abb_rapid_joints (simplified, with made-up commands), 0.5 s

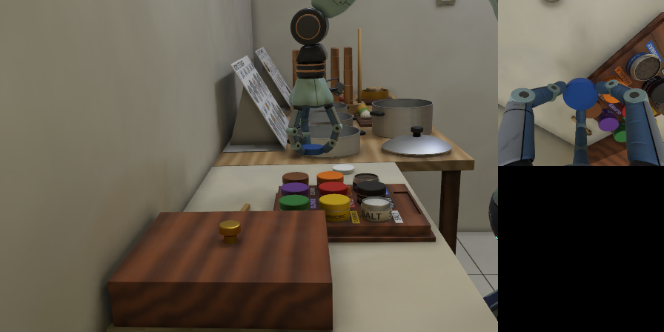R joints 0 14 112 0 43 -112, 420 -3 109, 1 0 -100, -38 93 -1, 48, tips 0 -33 145, 28 16 145, -27 16 145. Torso joints 193. Base. Camera 300 1046 367, 23 -93 -27, -97 -23 -6
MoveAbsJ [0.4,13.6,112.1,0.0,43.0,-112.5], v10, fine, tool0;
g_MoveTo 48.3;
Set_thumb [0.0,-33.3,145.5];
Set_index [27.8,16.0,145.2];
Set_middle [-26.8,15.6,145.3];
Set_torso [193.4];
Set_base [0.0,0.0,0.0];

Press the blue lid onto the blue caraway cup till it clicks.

MoveAbsJ [-7.5,3.1,131.2,-2.3,35.1,-101.5], v300, fine, tool0;
g_MoveTo 33.3;
Set_thumb [0.0,-11.4,137.4];
Set_index [1.7,0.2,132.1];
Set_middle [-0.8,-0.3,132.3];
Set_base [-0.2,-0.1,0.0];
